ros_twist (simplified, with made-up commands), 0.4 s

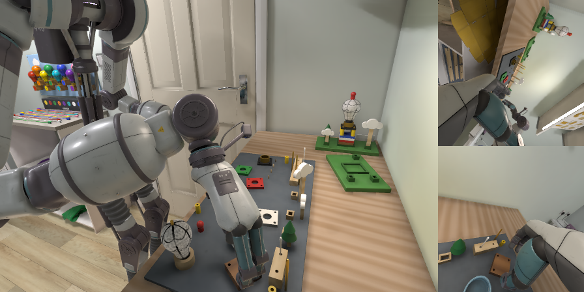R 567 -394 71, 1 0 -100, 56 -83 1, 64, tips 21 15 153, 30 99 155, 6 99 155. L 319 127 146, 30 -72 62, -69 29 66, 119, tips 21 14 152, 30 -130 154, 6 -130 154. Base. Camera 632 -689 415, -26 88 -40, 96 25 -7

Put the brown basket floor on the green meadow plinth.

right_twist: {linear: {x: 0.000, y: -0.002, z: -0.006}, angular: {x: 0.00, y: 0.00, z: 0.00}}
right_gripper: {position: 0.062}
right_thumb: {thumb_x: 0.000, thumb_y: 0.000, thumb_z: 0.000}
right_index: {index_x: 0.000, index_y: 0.000, index_z: 0.000}
right_middle: {middle_x: 0.000, middle_y: 0.000, middle_z: 0.000}
left_twist: {linear: {x: 0.000, y: 0.000, z: 0.000}, angular: {x: 0.00, y: 0.00, z: 0.00}}
left_gripper: {position: 0.119}
left_thumb: {thumb_x: 0.000, thumb_y: 0.000, thumb_z: 0.000}
left_index: {index_x: 0.000, index_y: 0.000, index_z: 0.000}
left_middle: {middle_x: 0.000, middle_y: 0.000, middle_z: 0.000}
cmd_vel: {linear: {x: 0.000, y: 0.000}, angular: {z: 0.000}}
